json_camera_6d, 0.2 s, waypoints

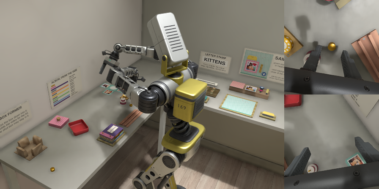R -256 -136 1829, -45 89 7, -66 -39 64, 98. L -72 28 1826, -3 86 50, 21 50 -84, 44. Base. Camera 1007, 3 -86 -50
{"right": {"position": [-0.256, -0.136, 1.829], "rotation": [-0.596, -0.240, -0.766, -0.663, -0.392, 0.638], "gripper": 0.098}, "left": {"position": [-0.072, 0.028, 1.826], "rotation": [0.978, -0.083, 0.193, 0.209, 0.498, -0.842], "gripper": 0.044}, "base": [0.000, 0.000, 0.000]}

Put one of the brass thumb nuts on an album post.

{"right": {"position": [-0.256, -0.136, 1.829], "rotation": [-0.596, -0.240, -0.766, -0.662, -0.392, 0.638], "gripper": 0.098}, "left": {"position": [-0.078, 0.038, 1.829], "rotation": [0.978, -0.083, 0.193, 0.208, 0.498, -0.842], "gripper": 0.044}, "base": [0.000, 0.000, 0.000]}
